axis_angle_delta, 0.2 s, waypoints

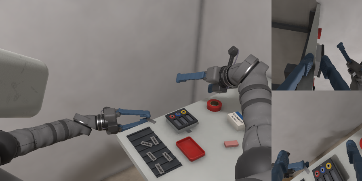R 811 0 154, 38 72 -58, 57 -68 -47, 124. L 724 155 2, 59 -81 0, 0 0 100, 15. Camera -6 -247 718, 70 43 -58, 49 -87 -5

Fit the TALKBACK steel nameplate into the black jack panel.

right position: 0.0 0.1 0.0; rotation: -0.01 1.00 0.07 0.1; gripper: 12.3
left position: 0.0 0.0 0.0; rotation: 0.25 0.30 0.92 0.3; gripper: 0.0
